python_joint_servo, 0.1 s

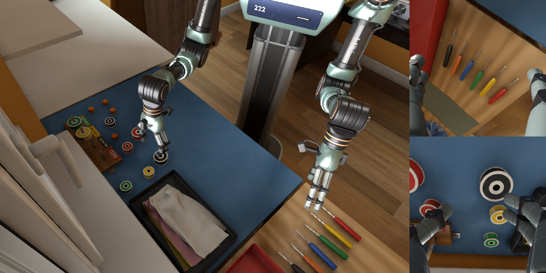R joints 12 7 95 4 -98 -72, 513 -289 70, 15 -5 -99, 31 95 0, 66, tips 0 -42 145, 12 41 146, -12 41 146. L joints 10 0 113 0 -99 0, 534 236 165, 40 0 -92, -92 0 -40, 126, tips 0 75 145, 12 -74 147, -12 -74 147. Torso joints 734. Base. Camera 1006 56 837, -61 -19 -77, -36 93 5
right.servo_j([0.209, 0.123, 1.664, 0.074, -1.718, -1.256])
right.gripper.move(0.066)
right.move_thumb(0.000, -0.042, 0.145)
right.move_index(0.012, 0.041, 0.146)
right.move_middle(-0.012, 0.041, 0.146)
left.servo_j([0.179, -0.007, 1.971, -0.005, -1.732, -0.002])
left.gripper.move(0.126)
left.move_thumb(0.000, 0.075, 0.145)
left.move_index(0.012, -0.074, 0.147)
left.move_middle(-0.012, -0.074, 0.147)
torso.move(0.734)
base.move(0.000, 0.000, 0.000)

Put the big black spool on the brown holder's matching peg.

right.servo_j([0.199, 0.032, 1.659, -0.028, -1.696, -1.222])
right.move_thumb(0.000, -0.043, 0.145)
left.servo_j([0.179, -0.008, 1.971, -0.006, -1.732, -0.003])
left.move_index(0.012, -0.073, 0.146)
